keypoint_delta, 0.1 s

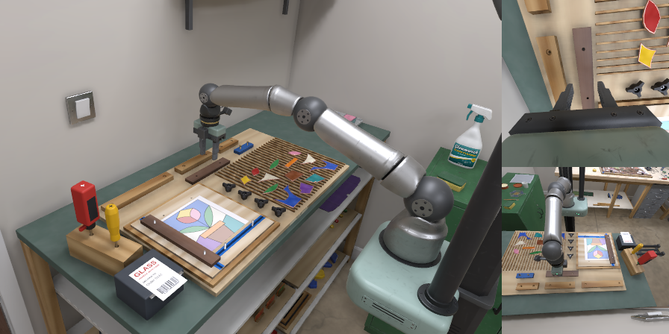R -96 668 1195, 0 100 0, 81 0 -58, 46. Base. Camera 762, 4 51 86, 100 -8 0

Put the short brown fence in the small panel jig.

R501499499498500502498501502 B500500500
